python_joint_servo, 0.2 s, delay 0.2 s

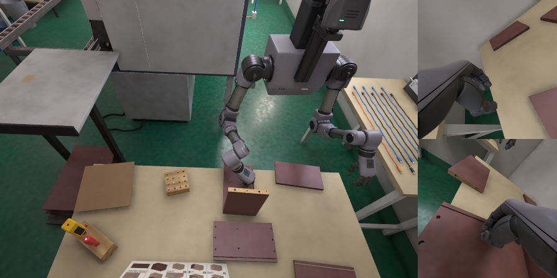R joints -1 15 115 48 -92 -54, 402 -235 802, 0 0 -100, 37 93 0, 0, tips 15 39 124, 21 55 125, 5 54 124, -12 42 58, -28 39 53. L joints 7 3 126 3 -96 2, 463 278 923, -1 -1 -100, -100 -1 1, 36, tips 15 -21 125, 23 -72 125, 5 -72 125, -13 -73 121, -34 -73 109. Torso joints 445. Base. Camera 913 -496 1855, -61 6 -79, 5 100 3
right.servo_j([-0.023, 0.263, 2.008, 0.842, -1.614, -0.945])
right.gripper.move(0.000)
right.move_thumb(0.015, 0.039, 0.124)
right.move_index(0.021, 0.055, 0.125)
right.move_middle(0.005, 0.054, 0.124)
right.move_ring(-0.012, 0.042, 0.058)
right.move_little(-0.028, 0.039, 0.053)
left.servo_j([0.120, 0.047, 2.201, 0.046, -1.680, 0.040])
left.gripper.move(0.036)
left.move_thumb(0.015, -0.021, 0.125)
left.move_index(0.023, -0.072, 0.125)
left.move_middle(0.005, -0.072, 0.125)
left.move_ring(-0.013, -0.073, 0.121)
left.move_little(-0.034, -0.073, 0.109)
torso.move(0.445)
base.move(0.000, 0.000, 0.000)

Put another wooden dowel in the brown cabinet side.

right.servo_j([-0.021, 0.266, 2.014, 0.846, -1.619, -0.937])
right.gripper.move(0.017)
right.move_thumb(0.015, 0.030, 0.125)
right.move_index(0.022, 0.062, 0.125)
right.move_middle(0.005, 0.063, 0.125)
right.move_ring(-0.011, 0.040, 0.066)
right.move_little(-0.027, 0.038, 0.059)
left.move_thumb(0.014, -0.021, 0.124)
